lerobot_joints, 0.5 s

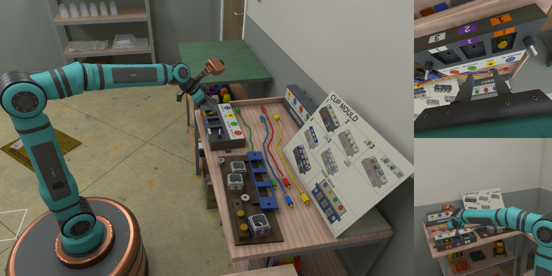R joints -41 -5 108 -27 41 41, 616 396 984, 65 17 -74, -26 97 0, 42. Camera 706 -725 1671, -8 79 -61, 99 10 0
{"j1.pos": -41.0, "j2.pos": -4.5, "j3.pos": 108.0, "j4.pos": -27.1, "j5.pos": 40.6, "j6.pos": 41.3, "grip.pos": 38}

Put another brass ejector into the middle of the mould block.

{"j1.pos": -26.3, "j2.pos": -9.3, "j3.pos": 111.6, "j4.pos": -14.6, "j5.pos": 36.8, "j6.pos": 21.4, "grip.pos": 39}
